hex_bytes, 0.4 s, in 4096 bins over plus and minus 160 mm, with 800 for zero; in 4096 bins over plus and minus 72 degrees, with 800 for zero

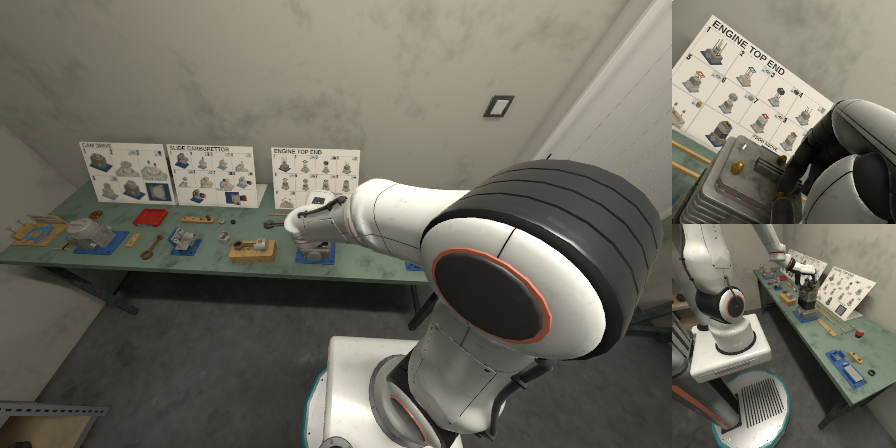R -60 601 537, 3 95 30, 14 -30 94, 0, tips 23 50 154, 26 77 156, 9 62 105, -14 57 93, -30 56 84. Base. Head 3 49. Camera 1634, 0 76 65, 100 0 0

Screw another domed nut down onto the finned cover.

7EE7E17F17FC6D1BA8FFA8128517D88117B87D98008027AF8017FF7B98128077A8800800800800800
